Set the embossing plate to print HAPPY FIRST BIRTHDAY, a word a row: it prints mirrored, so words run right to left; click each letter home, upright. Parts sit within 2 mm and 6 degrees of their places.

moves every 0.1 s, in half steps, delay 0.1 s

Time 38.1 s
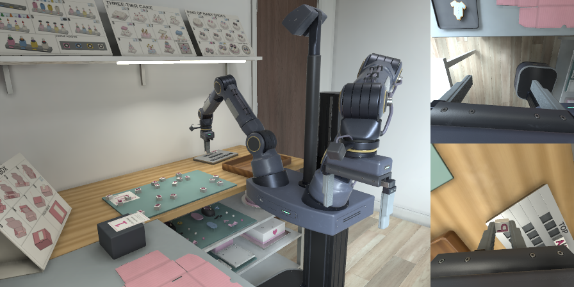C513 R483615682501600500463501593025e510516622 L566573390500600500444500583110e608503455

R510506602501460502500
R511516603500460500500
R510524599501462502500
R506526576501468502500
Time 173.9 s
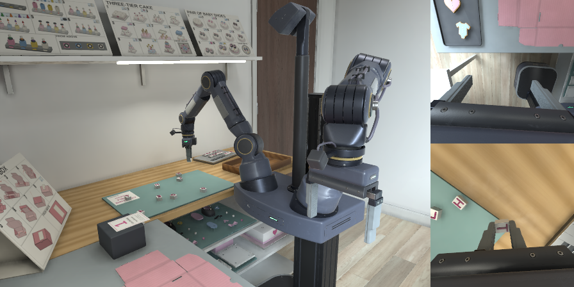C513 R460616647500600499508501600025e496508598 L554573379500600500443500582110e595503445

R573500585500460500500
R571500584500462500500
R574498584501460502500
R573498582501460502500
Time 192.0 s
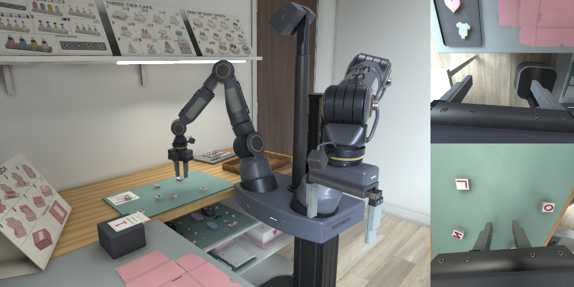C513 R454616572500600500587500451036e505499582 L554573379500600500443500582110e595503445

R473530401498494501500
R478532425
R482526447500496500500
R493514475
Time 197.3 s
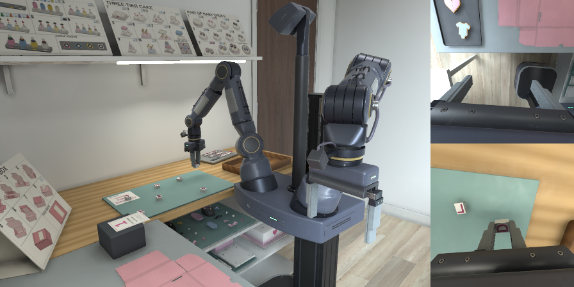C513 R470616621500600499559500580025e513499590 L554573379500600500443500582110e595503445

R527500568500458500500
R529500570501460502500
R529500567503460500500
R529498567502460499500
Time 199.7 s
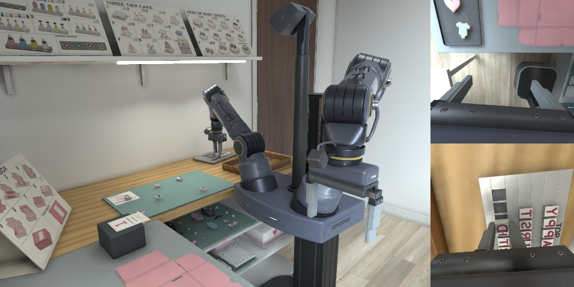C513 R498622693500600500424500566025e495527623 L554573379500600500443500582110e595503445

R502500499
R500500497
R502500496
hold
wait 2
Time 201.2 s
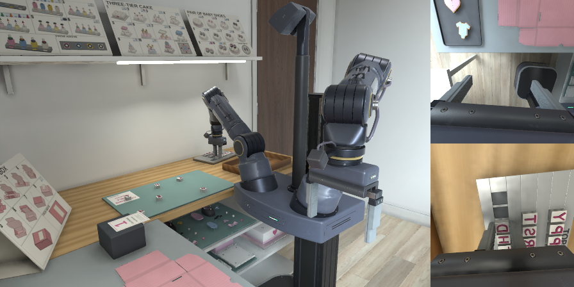C513 R498627692500600501425500566025e495529624 L554573379500600500443500582110e595503445

R500510500
R500516500e491514505
R500522500
R500524500
hold
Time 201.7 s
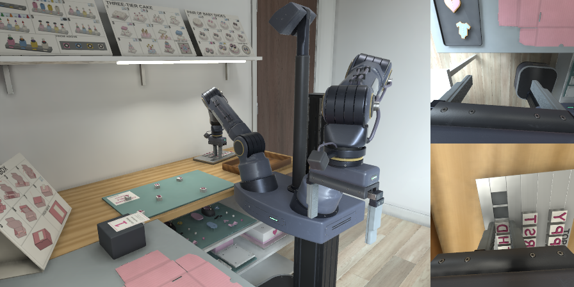C513 R498627692500600501425500566025e494530624 L554573379500600500443500582110e595503445

hold
R500510500
R500498500
R502496499
hold
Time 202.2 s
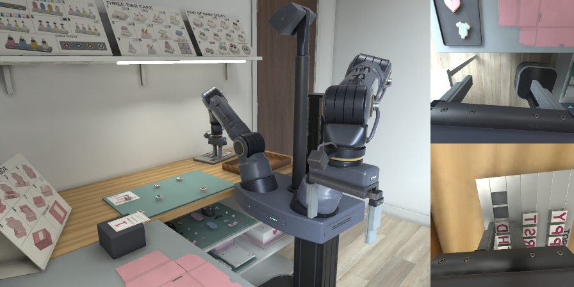C513 R498627692500600500425500566025e494530624 L554573379500600500443500582110e595504445

hold
R502496499500500500511
hold
hold
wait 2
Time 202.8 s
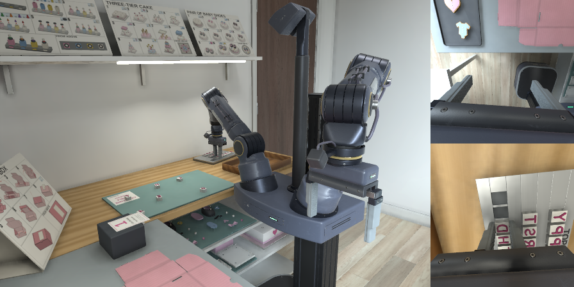C513 R498627692500600500425500566025e494530624 L554572379500600500443500582110e595504445

hold
R500496500
R500478500
R498456494
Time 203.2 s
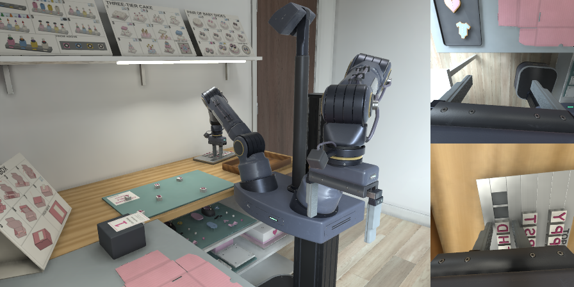C513 R498627692500600500425500566036e494529624 L554572379500600500443500582110e595504445

R489444468500498500500
R475446438
R463468414498496501500
R459486399
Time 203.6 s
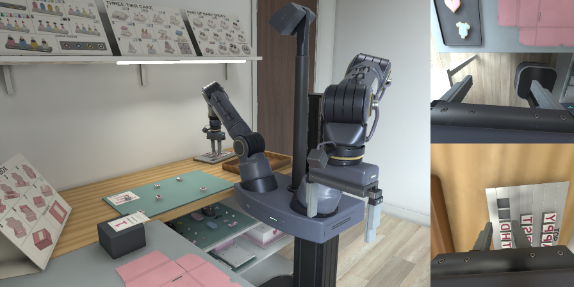C513 R494616684500600501424500565036e495518613 L554572379500600500443500582110e595504445

R455498392499496498500
R455500392499496498500
R454500393500496500500
R455500392498496501500
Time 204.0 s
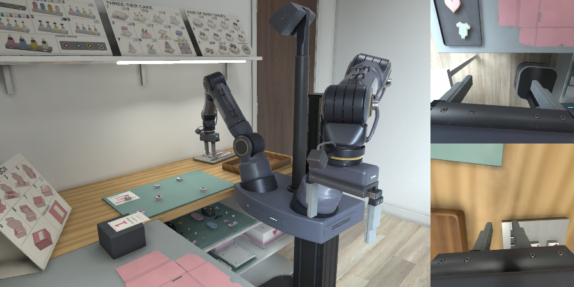C513 R485616662501600500422500563036e500508600 L554573379500600500443500582110e595504445

R455498392498496501500
R455498395500496500500
R456500396500496500500
R456500396497496500500
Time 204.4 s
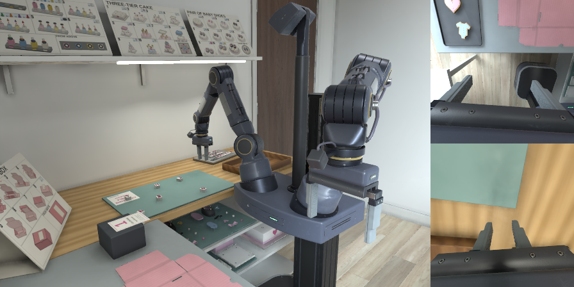C513 R476615642500600501420500561036e506503594 L554573379500600500443500582110e595504445

R456500396497496500500
R455498395500496500500
R455498395500496500500
R456498396
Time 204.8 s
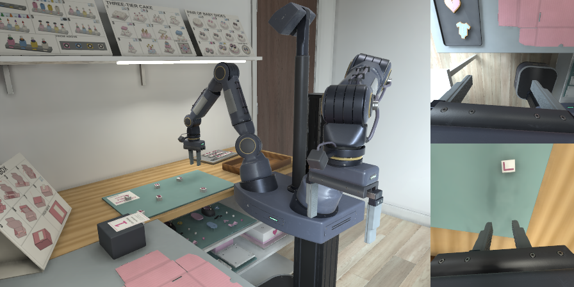C513 R467616620501600500418500558036e512500591 L554573379500600500443500582110e595504445

R457500398497496500500
R456500393
R455500392500496500500
R455500392500496500500
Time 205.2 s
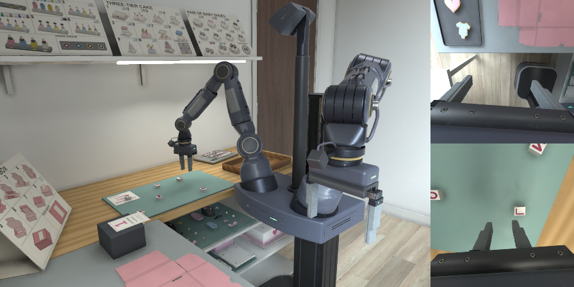C513 R456616595501600500417501556036e509500589 L554573379500600500443500582110e595504445

R455500395498496501500
R456498399498496501500
R456498396
R456500396498496501500
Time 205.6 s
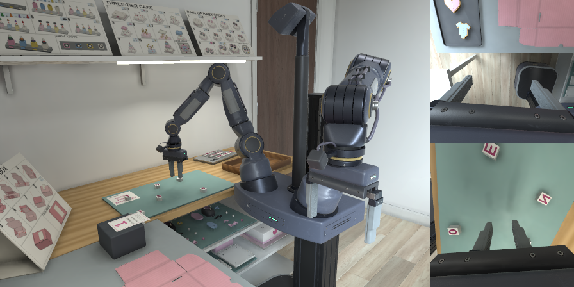C513 R448616576501600500415500553036e502502586 L554573379500600500443500582110e595504445

R456500396
R456498396498496501500
R456498396500496500500
R455500395500496500500
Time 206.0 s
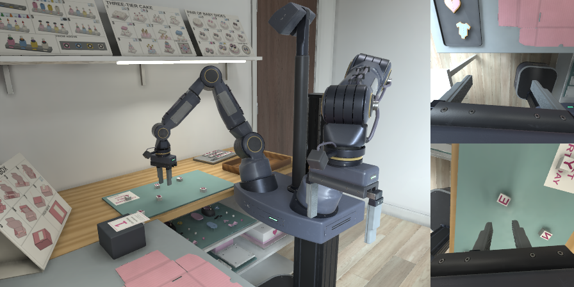C513 R438616554500600500414500551036e492505579 L554573379500600500443500582110e595503445

R456502396498496501500
R456506393498496501500
R457518401498496501500
R458530405500496500500
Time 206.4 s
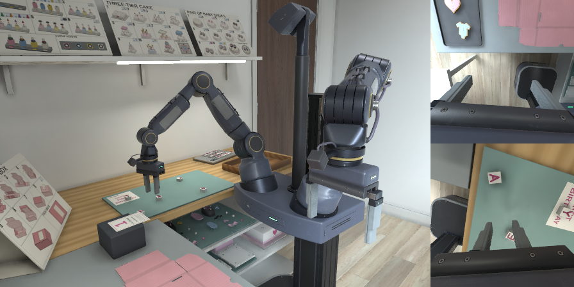C513 R429616532500600500413500549036e481511567 L554573379500600500443500582110e595503445

R469532427500496500500
R481526451
R491514476498498501500
hold
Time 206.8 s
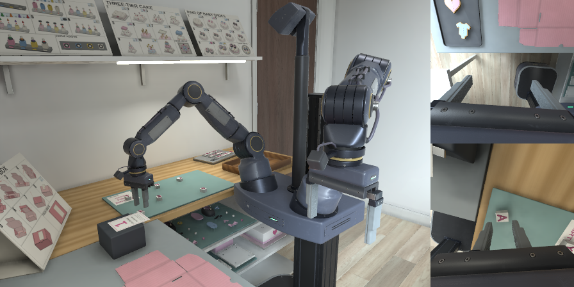C513 R422623515501600501411500546036e472520554 L554573379500600500443500582110e595503445

hold
R500500503498500501500
hold
hold
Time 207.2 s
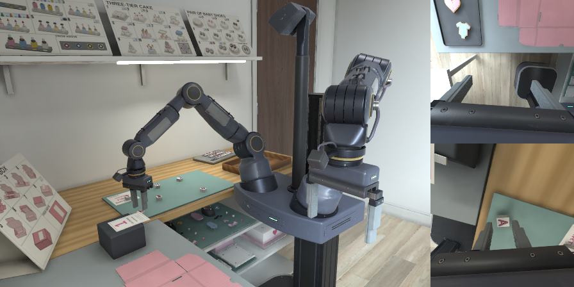C513 R421623514500600500411500546036e472520555 L554573379500600500443500582110e595503445

hold
hold
R503496503
R501496504
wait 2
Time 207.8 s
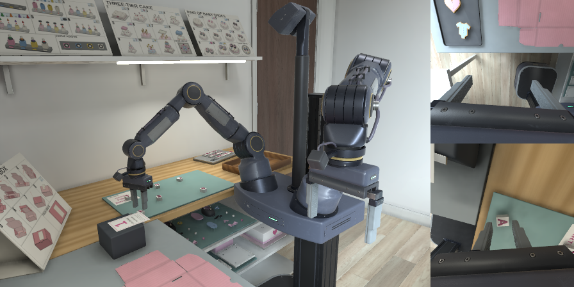C513 R421623515500600500411500546036e472520555 L554573379500600500443500582110e595503445

hold
R501510502500502500500
R500520500500504500500
R500526500
R500522500
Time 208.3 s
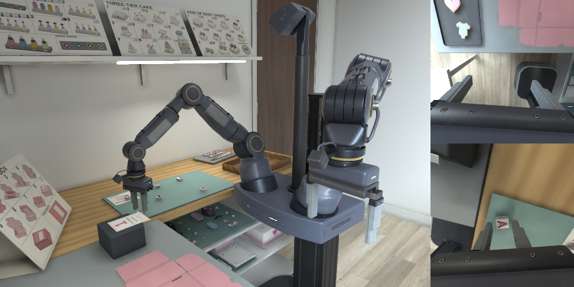C513 R421627514500600500412500548036e471522554 L554573379500600500443500582110e595503445

R501514502
hold
hold
R501498502500500500464
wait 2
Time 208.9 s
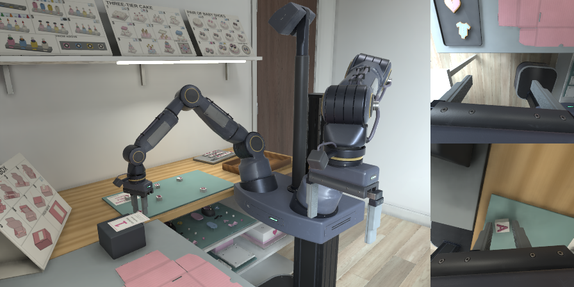C513 R421628515500600500412500548036e470523553 L554573379500600500443500582110e595503445

hold
hold
hold
R501496502
R501478502
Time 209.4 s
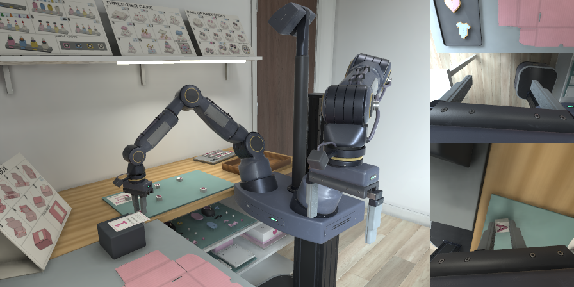C513 R421628515500600500412500548025e470523553 L554573379500600500443500582110e595503445

R502456506
R512438527
R522436552500502500500
R533456579
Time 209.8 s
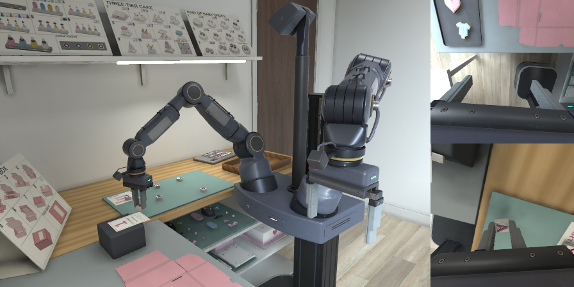C513 R422621516500600500412500547025e474518556 L554573379500600500443500582110e595503445

R540484596500504500500
R545498608
R545500605499504498500
R545498605502504499500
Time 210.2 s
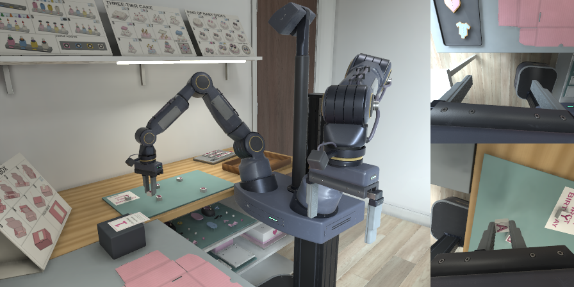C513 R430615535500600500413500549025e483510569 L554573379500600500443500582110e595503445

R545498603502504499500
R545498605500504500500
R544500604500504500500
R545500605500504500500
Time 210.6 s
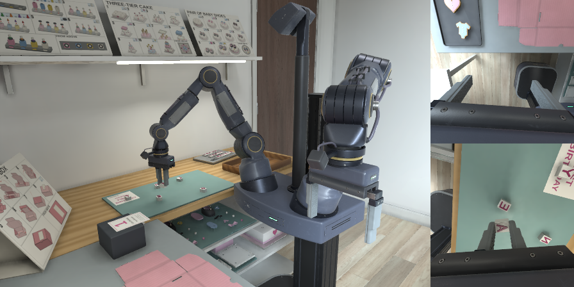C513 R440615559500600500415500552025e495504582 L554573379500600500443500582110e595504445

R545498603502504499500
R545498605502504499500
R545498605500504500500
R544500604500504500500
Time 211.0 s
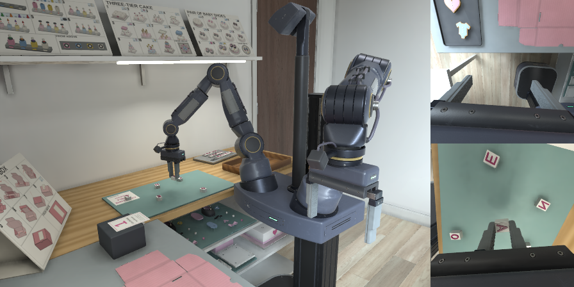C513 R448615578500600500416500554025e503502587 L554573379500600500443500582110e595504445

R544500604
R544500604502504499500
R545498605
R545498603500504500500
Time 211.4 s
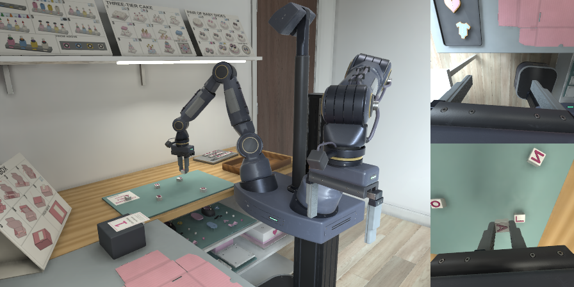C513 R458616602501600499418501557025e511500590 L554573379500600500443500582110e595504445

R545498605500504500500
R545500605501504502500
R544500604
R544500604502504499500
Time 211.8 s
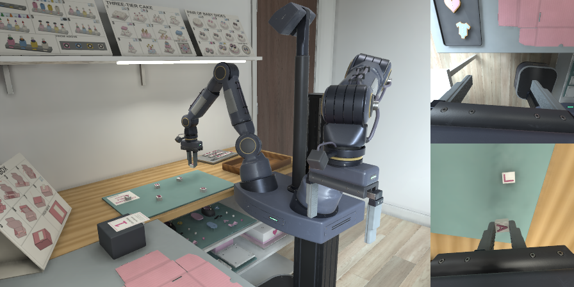C513 R466615621500600499419501559025e511500591 L554573379500600500443500582110e595504445

R545498605
R545498605500504500500
R547500604
R547500604500504500500
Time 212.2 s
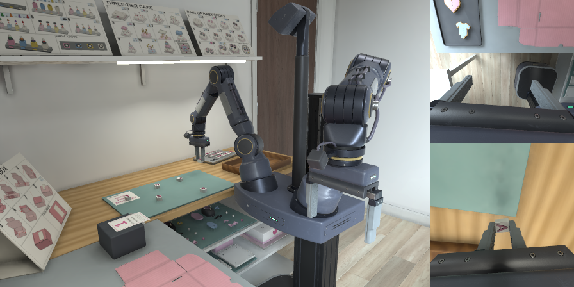C513 R475615643501600499421501561025e505503595 L554573379500600500443500582110e595504445

R545500605
R543502602501504502500
R547504604503504500500
R544514601502504499500
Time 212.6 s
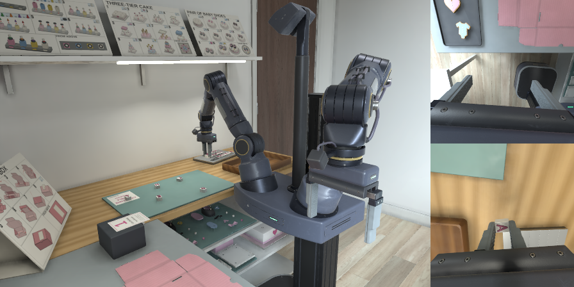C513 R485616668500600499423501563025e496513607 L554573379500600500443500582110e595504445

R541524594500504500500
R535530577
R525524552501502502500
R512512527
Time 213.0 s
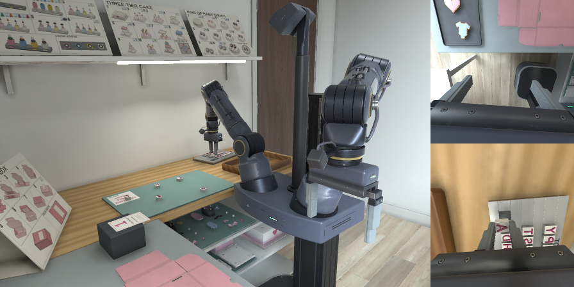C513 R492620684500600499424501565025e494522617 L554572379500600500443500582110e595504445

R504502507
hold
hold
hold
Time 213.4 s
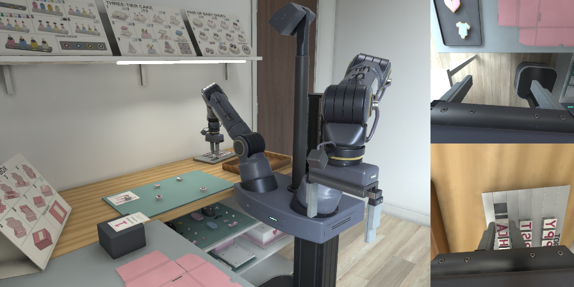C513 R494622687500600500424500565025e494525620 L554573379500600500443500582110e595504445

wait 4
R500508497
R500518497
R502520499
R503518500
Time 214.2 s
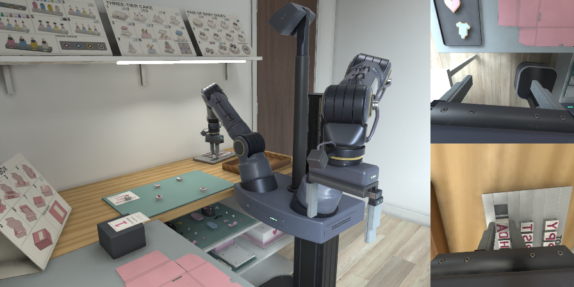C513 R494623687500600500424500565025e494525620 L554573379500600500443500582110e595504445

R502516499
R500514500
R500510500
hold
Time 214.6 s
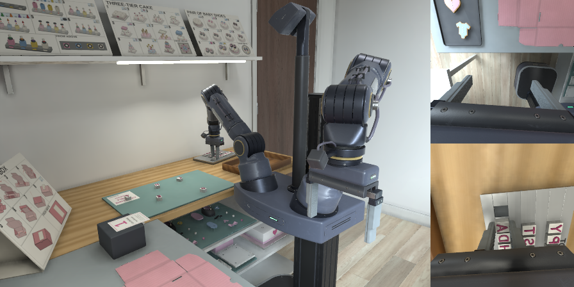C513 R494626687500600500424500565025e493526621 L554573379500600500443500582110e595503445

hold
hold
R500510500
R500516500
R500520500
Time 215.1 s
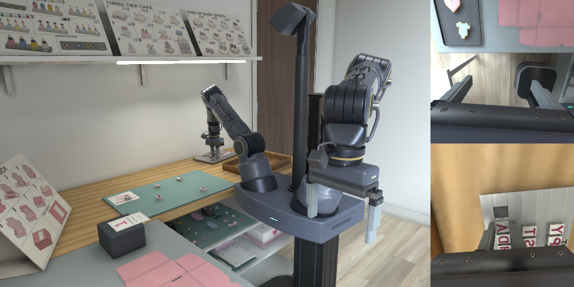C513 R494627687500600500424500565025e493527621 L554573379500600500443500582110e595503445

R500522500
R500522497
R500520497
R500508497
R500498497
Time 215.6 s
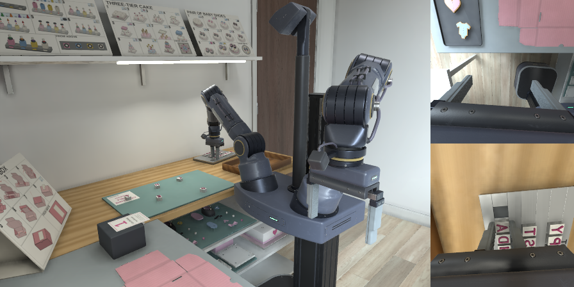C513 R494627687500600501424500565025e493527621 L554573379500600500443500582110e595503445

R502494499
hold
hold
R502494499500500500511
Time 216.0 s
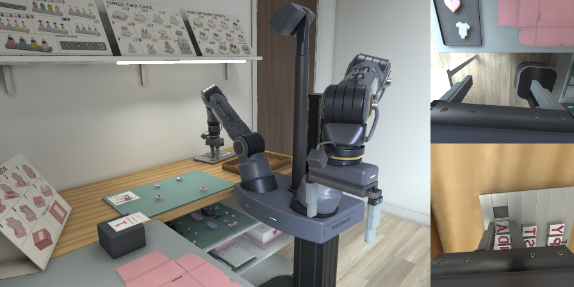C513 R494627687500600500424500565025e494527621 L554572379500600500443500582110e595504445

hold
hold
hold
R500496500
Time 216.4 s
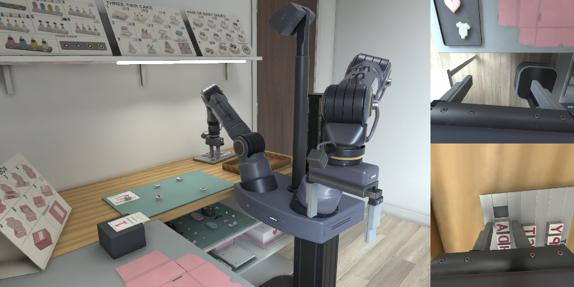C513 R494627687500600500424500565036e494526621 L554572379500600500443500582110e595504445

R500478500
R498458494
R483446473500502500500
R463448445e497454446
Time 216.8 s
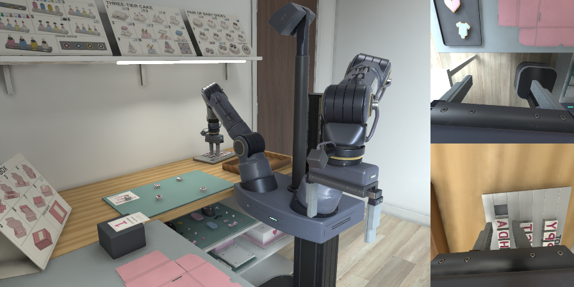C513 R493621686500600500424500565036e494524619 L554572379500600500443500582110e595504445

R448466424500502500500
R439486413500502500500
R438498411499504498500
R435500408
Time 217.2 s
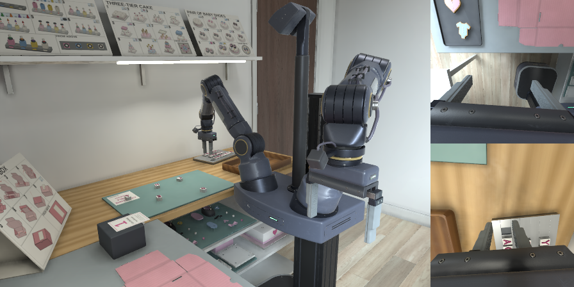C513 R482615670500600501425500567036e494515607 L554573379500600500443500582110e595503445

R434500407498504501500
R438500409
R436500410500504500500
R438500411
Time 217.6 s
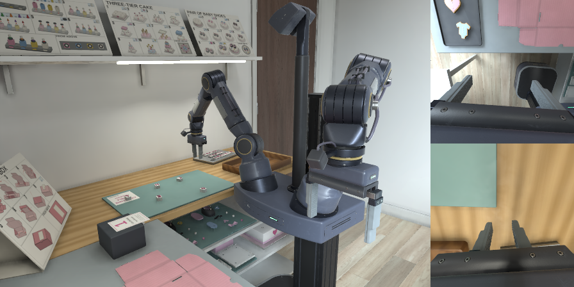C513 R468615651500600500427500569036e496508598 L554573379500600500443500582110e595503445

R435500408498502501500
R435498408498504501500
R435498408
R435500408500504500500
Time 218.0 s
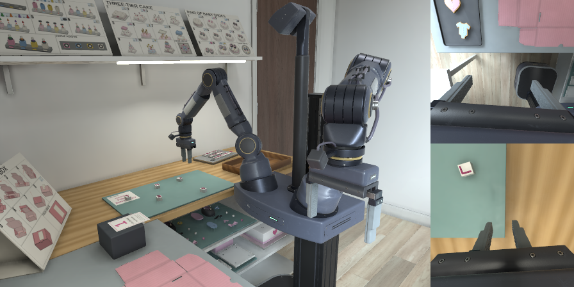C513 R452615630500600500429500571036e497505591 L554573379500600500443500582110e595503445

R438500411
R435498408497502500500
R438498411498504501500
R435500408500504500500
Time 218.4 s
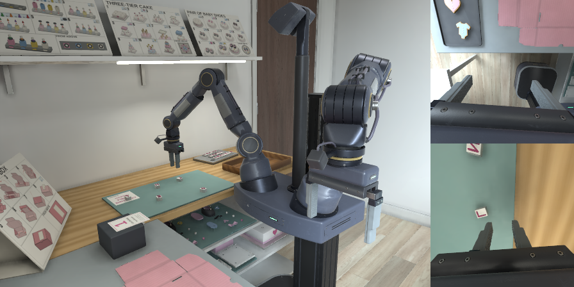C513 R439615611500600500431500572036e493506587 L554573379500600500443500582110e595503445

R437500407500504500500
R435498408e461514459
R436498410498502501500
R438498411498504501500
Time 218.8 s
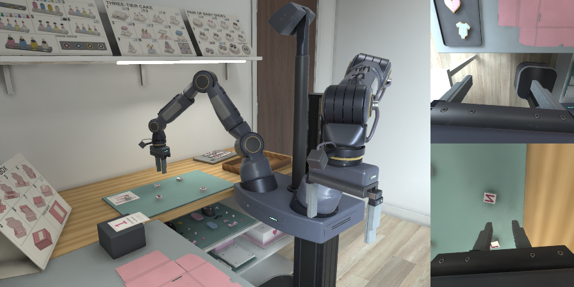C513 R425615592501600500432500574036e486509579 L554573379500600500443500582110e595503445

R436500410
R435500408500502500500
R436502410500502500500
R435506408498504501500
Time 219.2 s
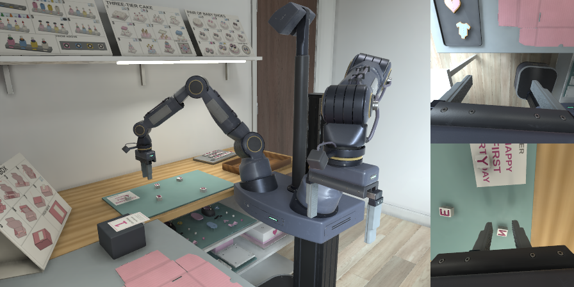C513 R412616573501600500434500575036e477514570 L554573379500600500443500582110e595503445

R438518411
R443530418500504500500
R455532436
R470526457
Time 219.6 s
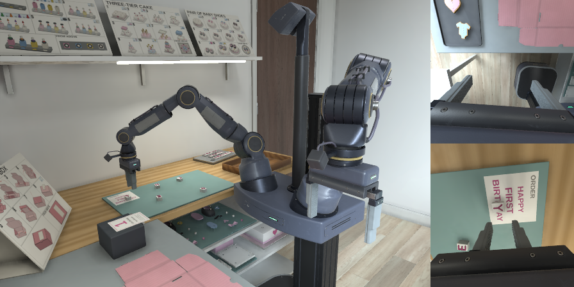C513 R401620557501600500436501577036e470522562 L554573379500600500443500582110e595503445

R486514480
hold
hold
hold
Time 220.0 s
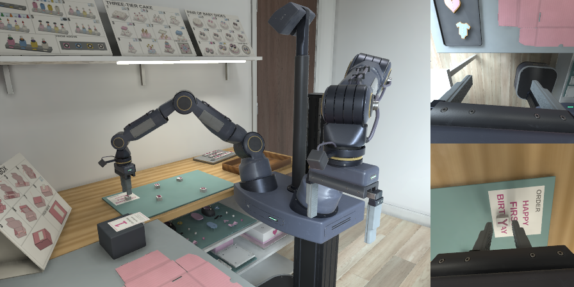C513 R398623553501600500436501577036e466527559 L554573379500600500443500582110e595503445

hold
hold
hold
R500498503
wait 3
R504510502
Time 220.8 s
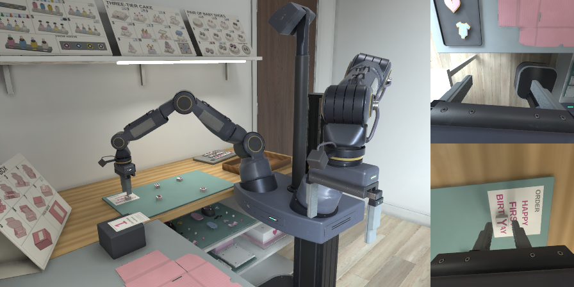C513 R397623553501600500436501577036e466527559 L554573379500600500443500582110e595503445

R504520502
R501526502
R501524502
hold
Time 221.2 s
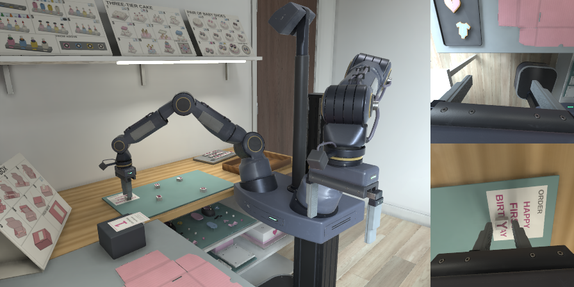C513 R398627553501600500436501577036e465528559 L554573379500600500443500582110e595503445

R503504500
hold
R502498499500500500464
hold
R501498502
